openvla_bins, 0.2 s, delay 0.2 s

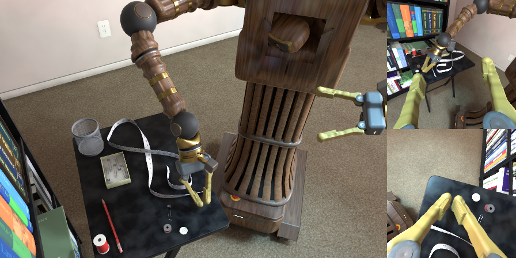R 24 189 849, 22 95 22, -92 28 -27, 4. L 295 -34 727, -95 0 32, 12 -93 36, 100. Camera 1020, 1 -69 -72

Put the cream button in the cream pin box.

118 145 128 127 129 129 16 128 128 128 128 128 128 255
